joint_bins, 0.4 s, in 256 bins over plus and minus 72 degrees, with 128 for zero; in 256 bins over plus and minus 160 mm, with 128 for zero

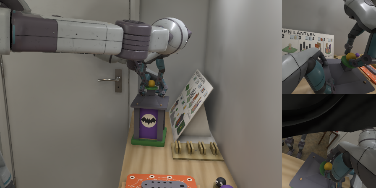R joints 93 -12 -86 45 118 -97 -98, 619 301 1105, 0 -1 -100, -93 37 -1, 27, tips 21 34 153, 34 81 154, 9 82 155. L joints 84 73 -98 90 146 -38 -23, 640 367 1016, -20 -66 -72, -96 29 0, 31, tips 25 -22 138, 24 -93 139, 9 -54 91. Torso joints 562. Base. Camera 335 -972 1414, 17 95 -27, 98 -17 2

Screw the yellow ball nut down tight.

126 147 127 160 122 168 187 19 129 143 123 126 122 126 127 118 125 128 128 128 128 128 128 127 69 128 128 128 128 128 128 128 128 128 129 128 128 128
